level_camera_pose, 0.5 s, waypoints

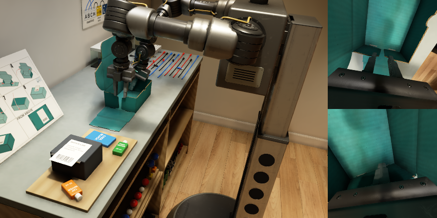R -109 634 1376, -29 95 8, -92 -30 27, 0. L -141 579 1183, -1 100 1, 96 2 -28, 33. Base. Camera 663, 4 47 88, 100 -8 0
R473658594471595508408470527000 L465645546499600501596502472033 B500500500

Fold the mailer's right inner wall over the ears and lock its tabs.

R472664596471595509408470526000 L465648545500600500596500472035
